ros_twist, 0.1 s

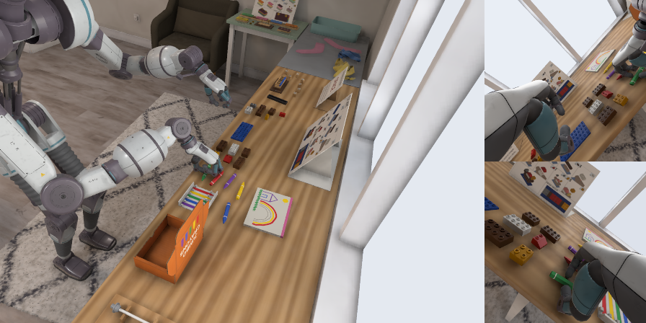R 639 212 -2, 0 0 -100, 99 12 1, 8, tips 24 38 133, 26 78 134, 8 54 93. L 573 488 165, 29 15 -95, -94 23 -25, 13, tips 24 -35 133, 26 -82 135, 9 -55 93. Base. Camera 1025 -661 916, -20 73 -66, 93 36 12

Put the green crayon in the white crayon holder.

right_twist: {linear: {x: 0.000, y: 0.000, z: 0.000}, angular: {x: 0.00, y: 0.00, z: 0.00}}
right_gripper: {position: 0.005}
right_thumb: {thumb_x: -0.001, thumb_y: 0.009, thumb_z: -0.009}
right_index: {index_x: 0.001, index_y: -0.016, index_z: 0.001}
right_middle: {middle_x: 0.000, middle_y: 0.000, middle_z: 0.000}
left_twist: {linear: {x: 0.000, y: 0.000, z: 0.000}, angular: {x: 0.00, y: 0.00, z: 0.00}}
left_gripper: {position: 0.013}
left_thumb: {thumb_x: 0.000, thumb_y: 0.000, thumb_z: 0.000}
left_index: {index_x: 0.000, index_y: 0.000, index_z: 0.000}
left_middle: {middle_x: 0.000, middle_y: 0.000, middle_z: 0.000}
cmd_vel: {linear: {x: 0.000, y: 0.000}, angular: {z: 0.00}}
